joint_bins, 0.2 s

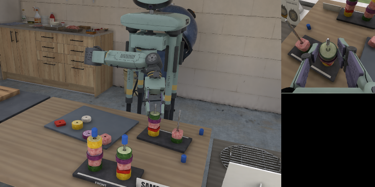R joints 40 102 -79 120 -123 71 70, 787 219 116, 75 27 -60, 33 -94 0, 42. Torso joints 585. Base. Camera 1672 429 526, -89 -28 -35, -31 95 5

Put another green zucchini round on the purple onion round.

128 128 128 127 128 128 128 127 128 128 128 128
